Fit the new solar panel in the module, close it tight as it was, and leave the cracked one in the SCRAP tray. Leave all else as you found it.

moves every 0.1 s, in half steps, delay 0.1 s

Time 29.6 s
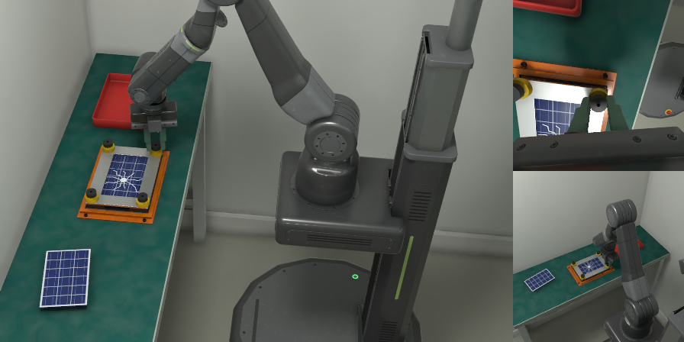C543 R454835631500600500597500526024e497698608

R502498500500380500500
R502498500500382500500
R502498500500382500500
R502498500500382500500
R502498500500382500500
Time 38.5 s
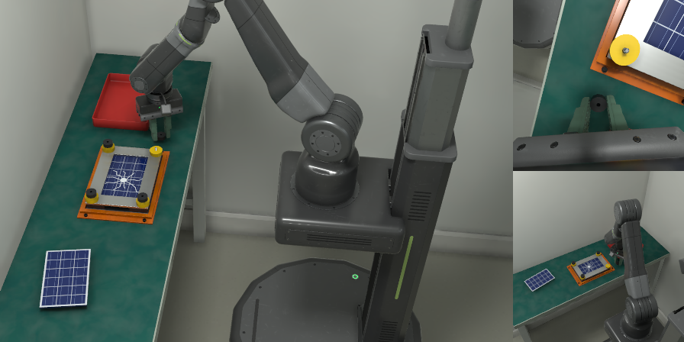C543 R455843651500600500407500464024e492704621

R502508498500504502514
hold
hold
hold
hold
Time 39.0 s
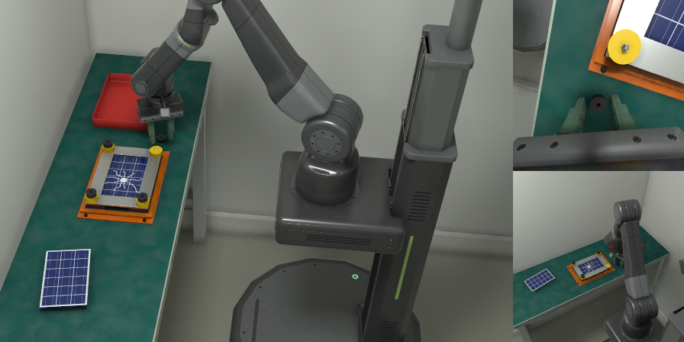C543 R455845651499600500406499467038e490706622

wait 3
R502476498500504500508
R502452494500508498500
R500434478500514500500
R498432460500522500500
R497452436500532500500
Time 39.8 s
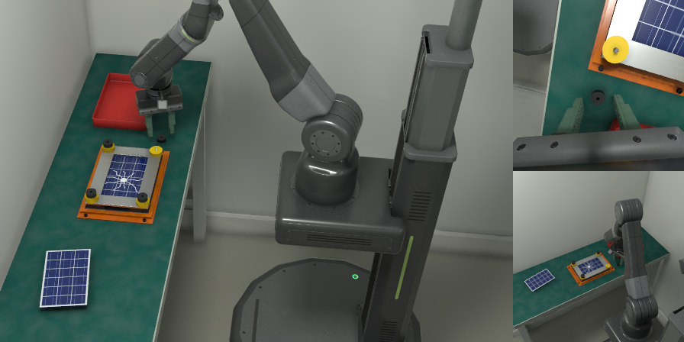C543 R455836650500600500404500473046e496700619

R497480422500538500500
R497496430500540500500
R499502448500540500500
R500514472500534500500
R500526490500526500500
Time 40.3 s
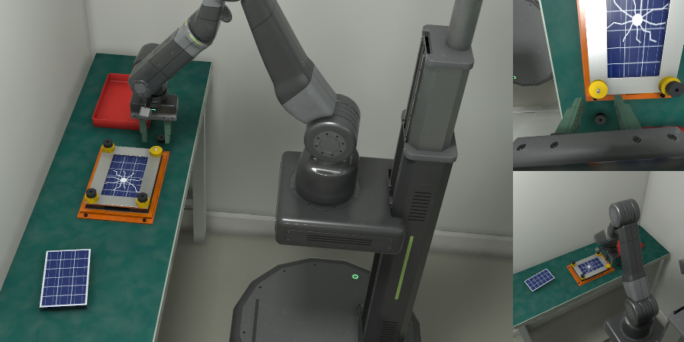C543 R454830633500600501400500507046e500695608

R500532500498518500500
R502530500498510500500
R502518500500504500500
R502508500500502500479
hold
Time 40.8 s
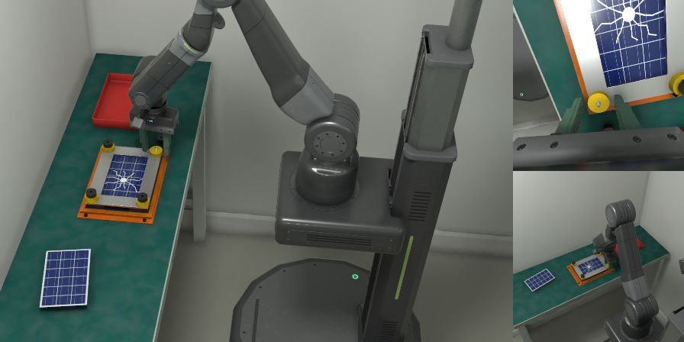C543 R454838631500600500403500522046e495699608

hold
hold
hold
hold
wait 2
R502476498500520500500
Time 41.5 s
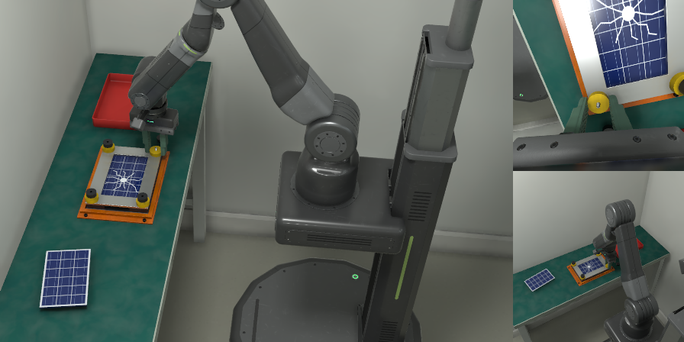C543 R453838631500600500403500523031e494699608

R502456498500546500500
R504456500500574500500
R506468506500596500500
R514482528500606500500
R527496554500606500500
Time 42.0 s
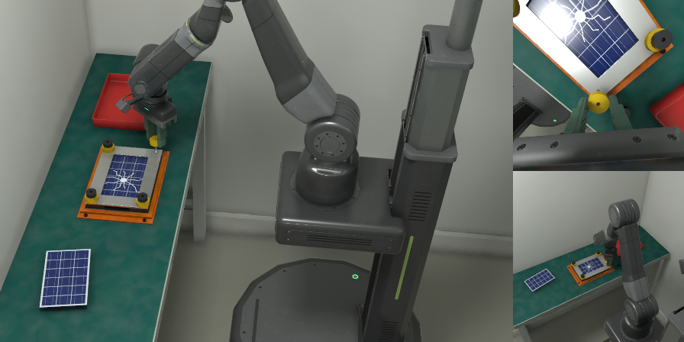C543 R454829633500600500435500576031e501695607

R539516582500606500500
R547532598500608500500
R545552596500608500500
R539564582502602498500
R524556550502582498500
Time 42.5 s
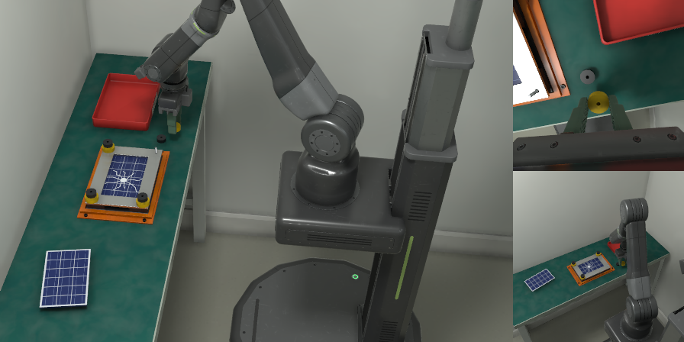C543 R465838656500600499530501595031e500698622

R512538522502558500500
R504518504502530502500
R502506498500510502515
R502500498500500500500
hold
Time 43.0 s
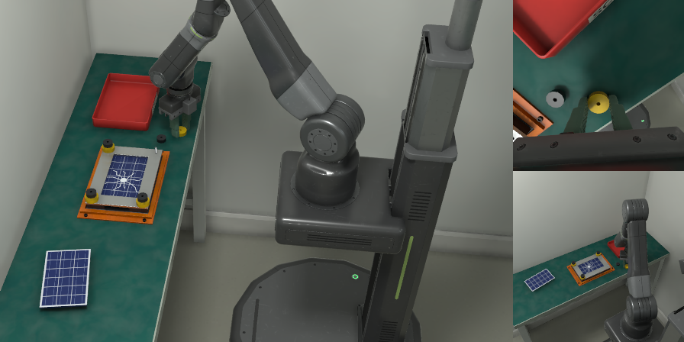C543 R467846661500600500563500578031e495704629

hold
hold
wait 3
R502500496
hold
hold
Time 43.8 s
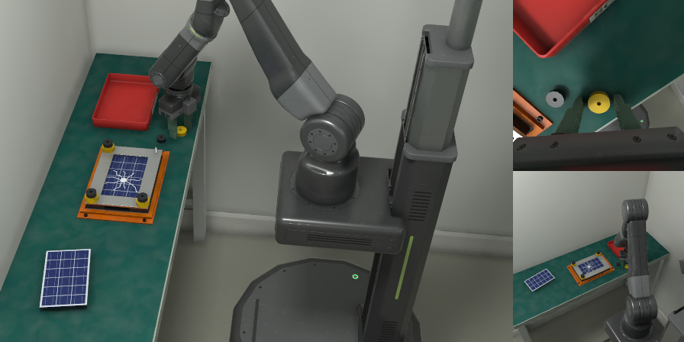C543 R467846660500600500562500578046e495704629

hold
R500476500500514500492
R496450496500530500500
R480428484500552502500
R460424472500572500500
R436442459500582500500
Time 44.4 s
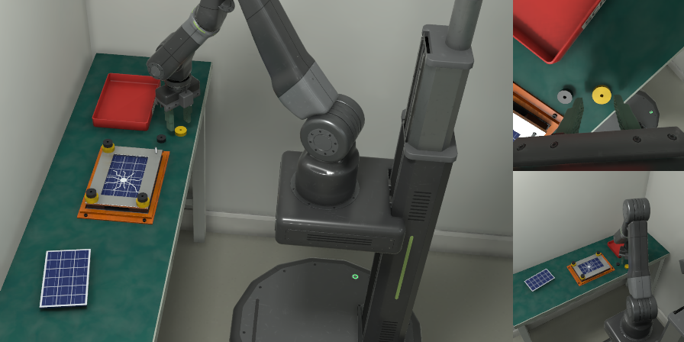C543 R465836659500600500578500562037e500699625

R417470449500584500500
R409488445500584500500
R409496443500584500500
R411500443498586502500
R413500445500586502500
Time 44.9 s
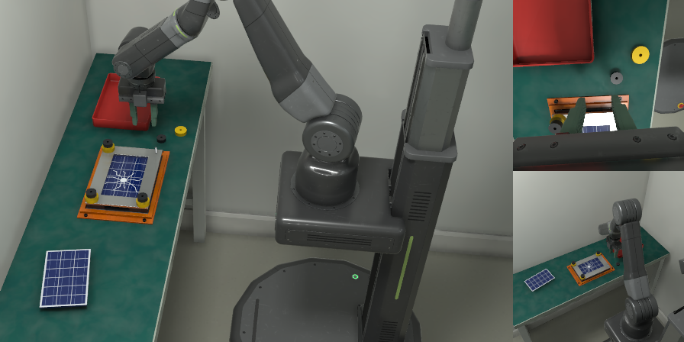C543 R443828646501600501599499488038e495700615

R422498451500586502500
R436500459500584502500
R462510474498584500500
R484520490498578500500
R496526498500560502500
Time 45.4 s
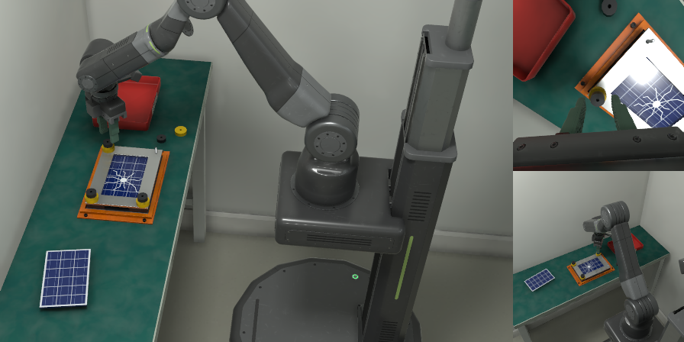C543 R424829634501600500560500420038e486707608

R500528498500540502500
R502518498500520500500
R502508500500506500462
hold
hold
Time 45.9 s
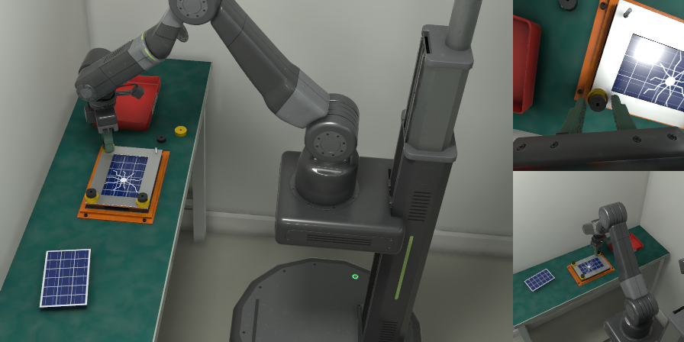C543 R423835633500600500531500405038e482710609

R502498500
hold
hold
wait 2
R502498500500450500500
R502498500502400500500
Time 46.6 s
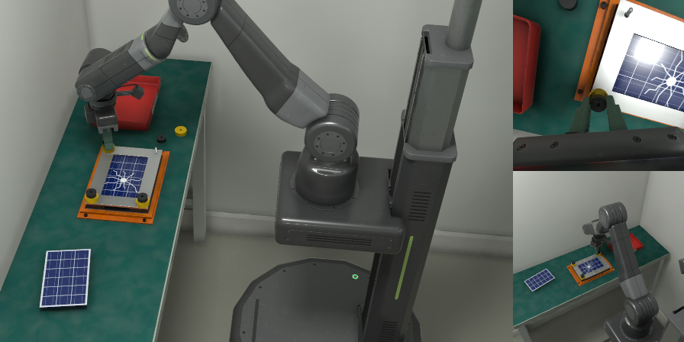C543 R423835634500600500531500405022e482710609

R502498500502382500500
R502498500500380502500
R502498500500380502500
R502498500500382500500
R502498500500382500500
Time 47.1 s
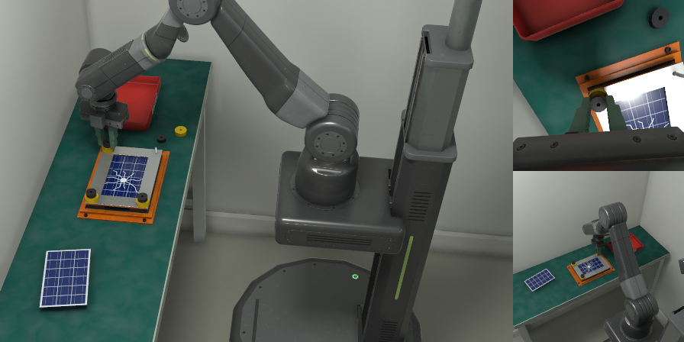C543 R423835633500600500598500479022e483710609

R502498500500382500500
R502498500500382500500
R502498500500380500500
R502498500500380500500
R502498500500382500500
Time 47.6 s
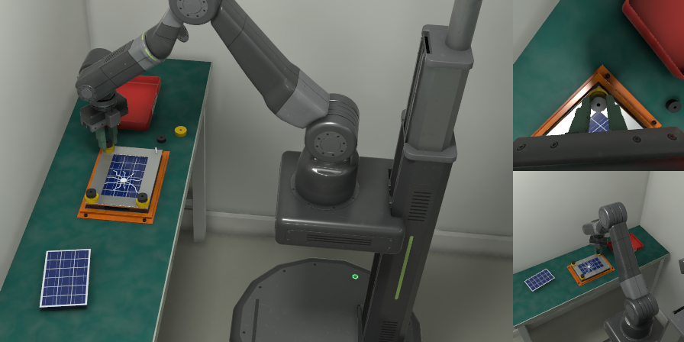C543 R423835633500600500561500579022e483710609

R502498500500382500500
R502498500500382500500
R502498500500382500500
R502498500500382500500
R502498500500382500500
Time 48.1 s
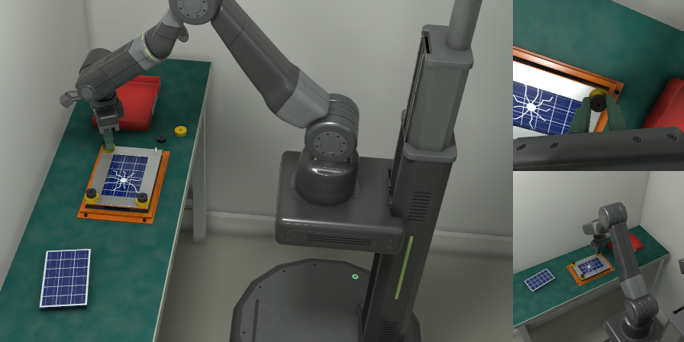C543 R423835634500600500456500590022e483710609

R502498498500380500500
R502498498500380500500
R502498498500382500500
R502498500500382500500
R502498500500382500500
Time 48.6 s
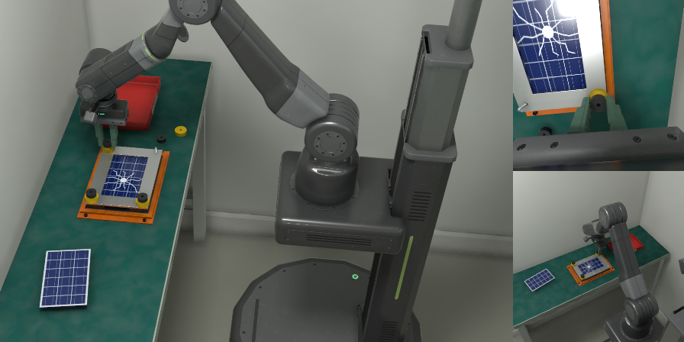C543 R423835634500600500400500498022e483709609

R502498500500382500500
R502498500500388500512
R502498500500426500500
R502498500500468500500
hold
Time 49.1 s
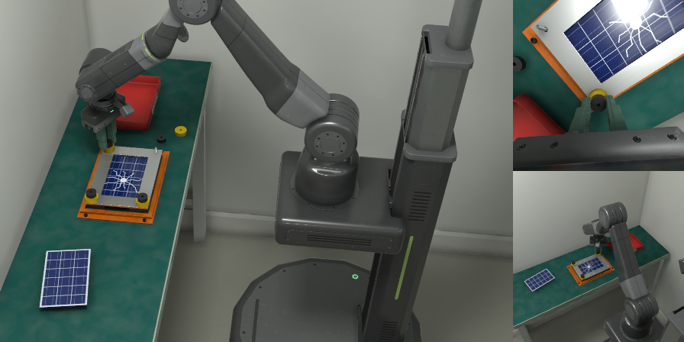C543 R423835634500600500446500416022e483709609

hold
R502498498500500500500
hold
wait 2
R502498500500550500500
R502498500500600500500
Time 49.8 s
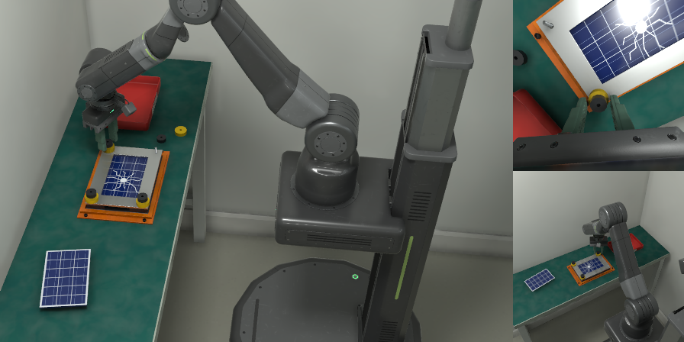C543 R423835633500600500445500416034e483709609

R500500500500616500500
R500500500500618500500
R502498500500620500500
R502498500500618500500
R502498498500618500500
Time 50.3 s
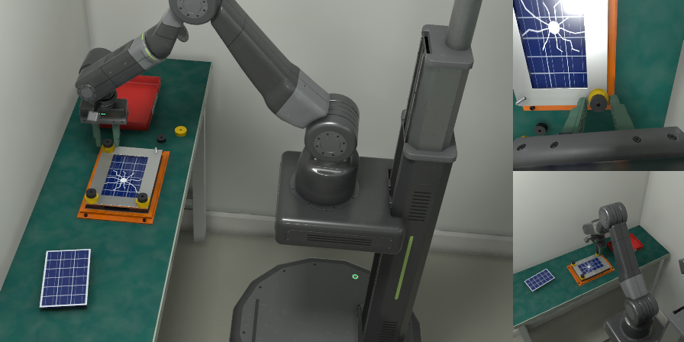C543 R423835634500600500401500512034e483710609

R502498498500618500500
R502498500500618500500
R502500500500618500500
R502500500500618500500
R502498500500618500500
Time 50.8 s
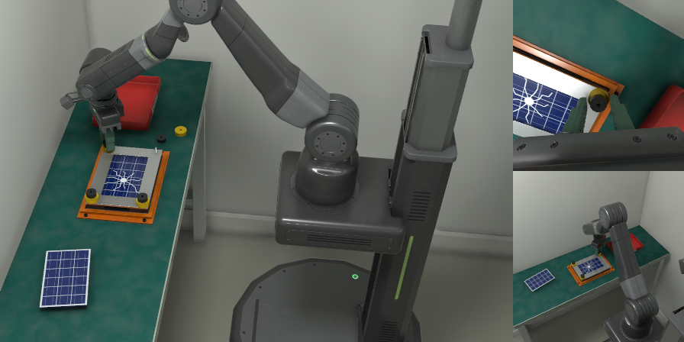C543 R423835634500600500467500595034e483709609

R502498500500618500500
R500498500500618500500
R500498498500618500500
R502498498500620500500
R502498500500620500500
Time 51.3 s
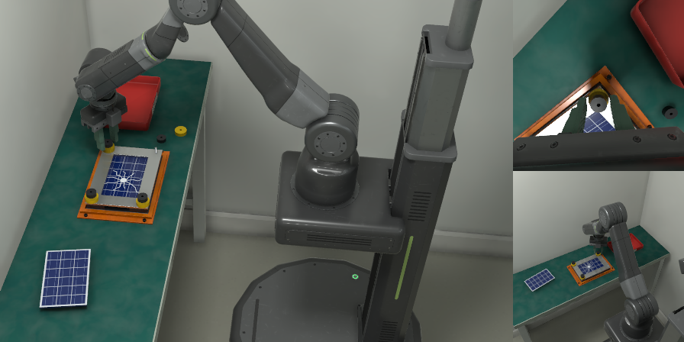C543 R423835633500600500571500570034e483710609

R502500500500618502500
R502500500500618502500
R502498500500618500500
R502498500500618500500
R502498500500618500500
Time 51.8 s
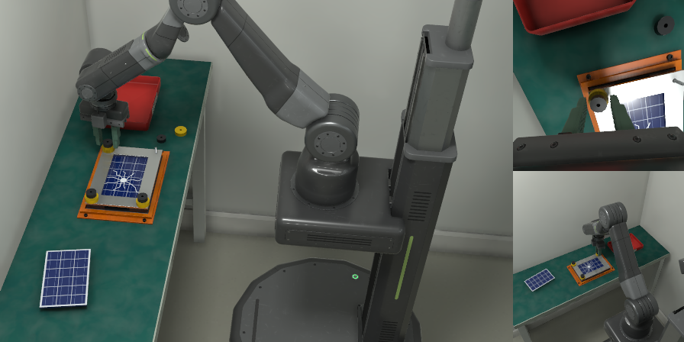C543 R423835634500600500594500466034e483709609

R502498498500618500500
R500498500500612502483
R500500500500580502500
R502498500500544500500
R502498500500518500500
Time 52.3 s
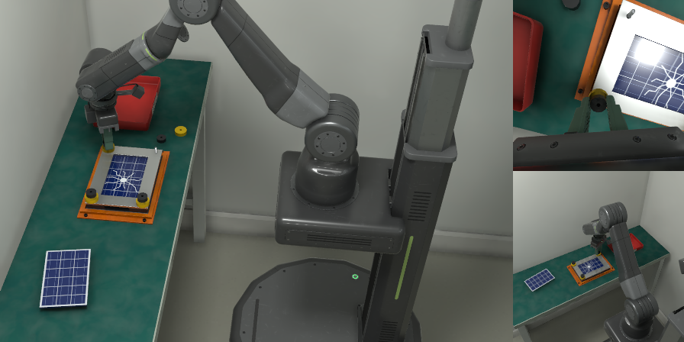C543 R423835634500600500530500404023e483709609

hold
R502498498500500500500
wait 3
R502498500500450500500
R502498500500400500500
R502498500500384500500
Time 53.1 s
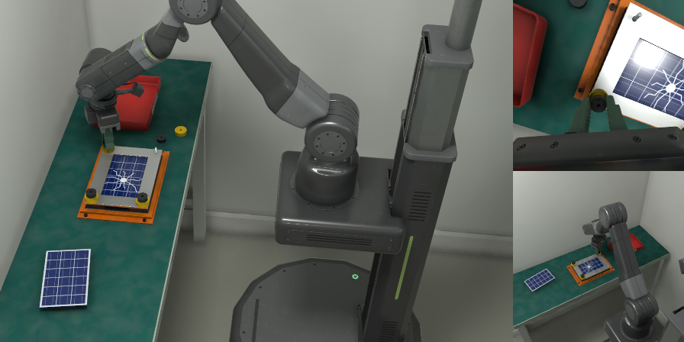C543 R423835634500600500549500413023e483709609

R502498498500382500500
R502498498500382500500
R502498498500382500500
R502498500500382500500
R502498500500382500500
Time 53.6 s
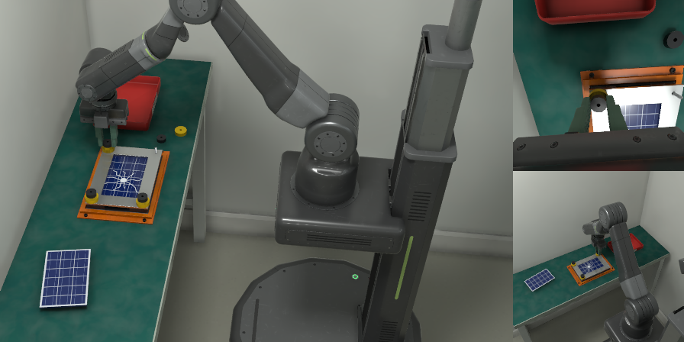C543 R423835634500600500600500506023e483709609

R502498500500380500500
R502498500500380500500
R502498498500382500500
R502498498500382500500
R502498500500382500500
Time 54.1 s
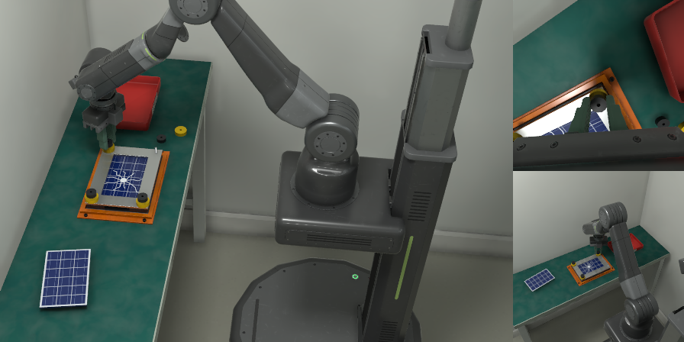C543 R423835634500600500538500593023e483709609

R502498500500382500500
R502498500500382500500
R502498500500382500500
R502498500500382500500
R502498500500380500500
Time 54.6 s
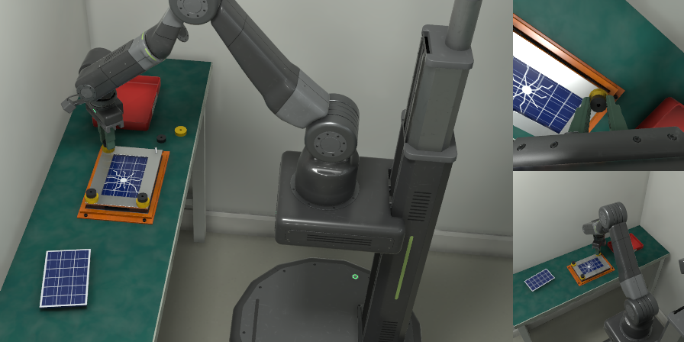C543 R423835633500600500433500574023e483709609

R502498500500380500500
R502498500500382500500
R502498500500382500500
R502498500500382500500
R502498500500382500500
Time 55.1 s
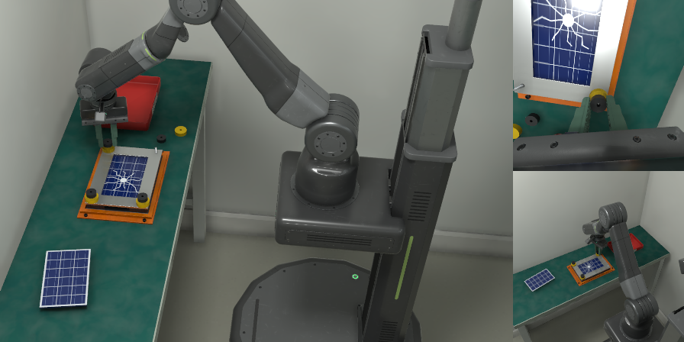C543 R423835633500600500404500471023e483709609

R502498500500388500511
R502498500500420500500
R502498500500456500500
R502498500500480500500
hold
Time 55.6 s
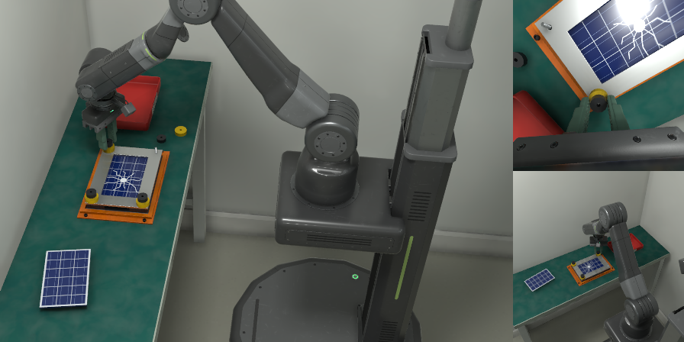C543 R423835634500600500449500414034e483709609

hold
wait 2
R502500500500550500500
R502500500500600500500
R500498500500618500500
R500498498500618500500
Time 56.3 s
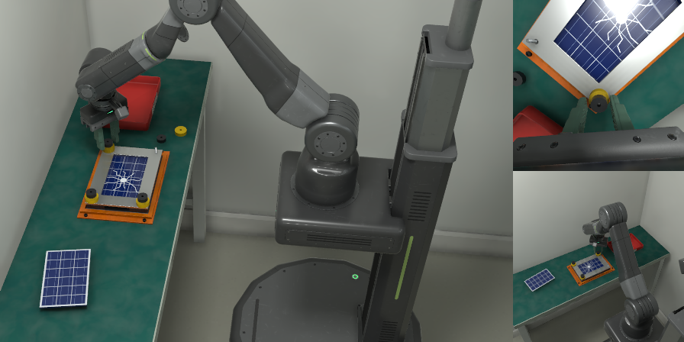C543 R423835634500600500422500438034e483709609

R502498498500618500500
R502498500500618500500
R502498500500618500500
R502500500500618500500
R502498500500618500500
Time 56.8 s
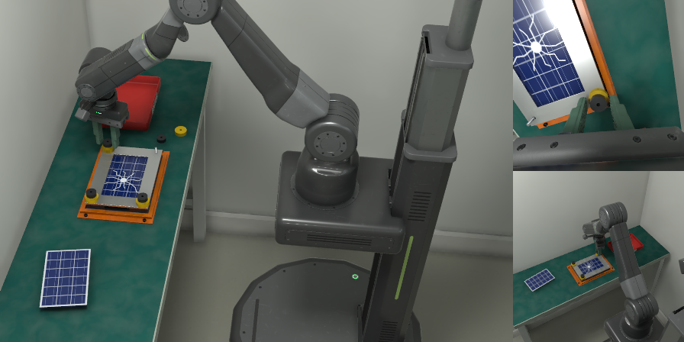C543 R423835634500600500410500543034e483709609

R502498500500620500500
R502498498500620500500
R502500498500618500500
R500498500500618500500
R500498500500618500500
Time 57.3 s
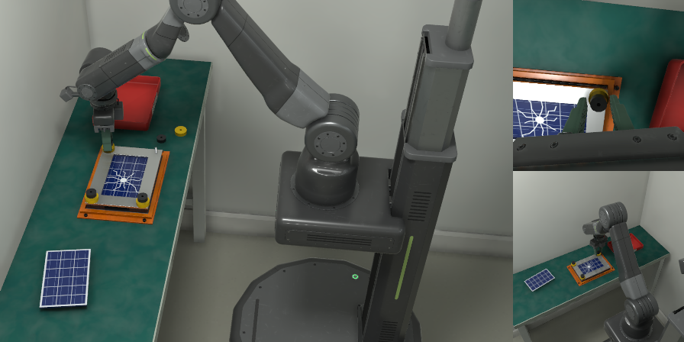C543 R423835633500600500501500600034e483709609

R502498500500618500500
R502500498500618500500
R502498498500618500500
R502498500500618500500
R502498500500618500500
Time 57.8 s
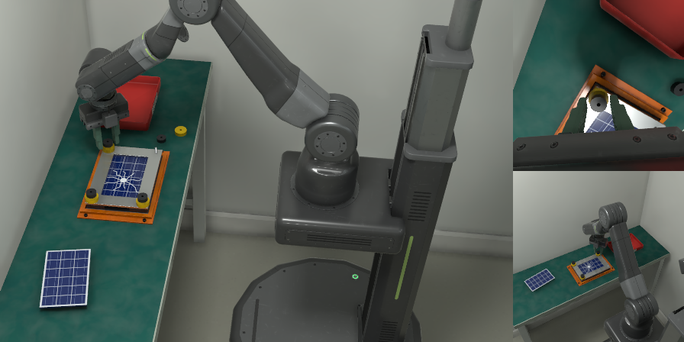C543 R423835633500600500590500543034e483709608

R502500500500618500500
R502500500500618500500
R502498500500618502500
R500498500500618502500
R500498498500612500484
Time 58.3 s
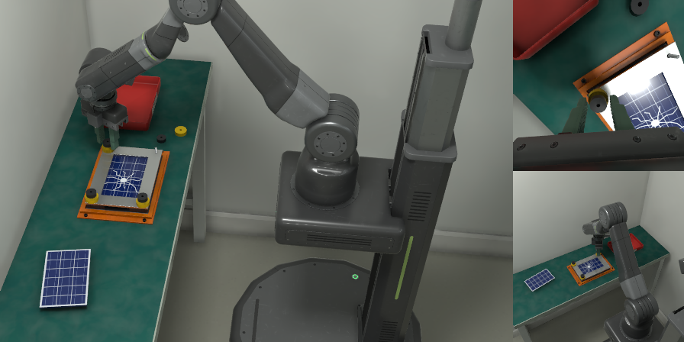C543 R423835634500600500578500437034e483709609

R502498498500580500500
R502498500500544500500
R502498500500518500500
R502500500500506500500
hold
